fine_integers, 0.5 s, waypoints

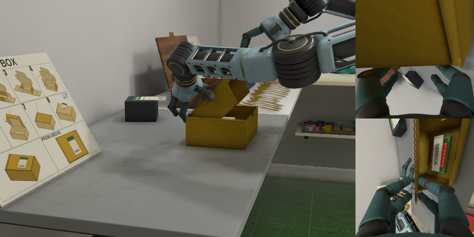R 472 57 1050, 75 0 -67, -67 0 -75, 11, tips 18 -14 131, 19 13 131, -19 14 131, -19 -13 131. L 636 53 905, 14 -74 -66, 45 64 -62, 72, tips 18 44 131, 19 -44 131, -19 -44 131, -19 44 131. Base. Camera 238 1390 1139, 30 -93 -19, -95 -31 -1
47214,5728,104952,-17206,17240,-7744,1065,1850,-1378,13091,1857,1307,13080,-1857,1399,13080,-1857,-1311,13100,63579,5259,90492,5329,25507,-10911,7187,1825,4390,13069,1857,-4418,13083,-1857,-4403,13102,-1857,4368,13105,0,0,0

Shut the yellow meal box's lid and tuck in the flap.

47369,5722,104783,-17178,17217,-7711,0,1850,91,12422,1857,-838,12018,-1857,-771,12009,-1857,949,12033,63468,5242,90564,5405,25498,-10898,6936,1824,4394,13065,1857,-4152,13094,-1857,-4429,13143,-1857,4357,13153,9,6,0
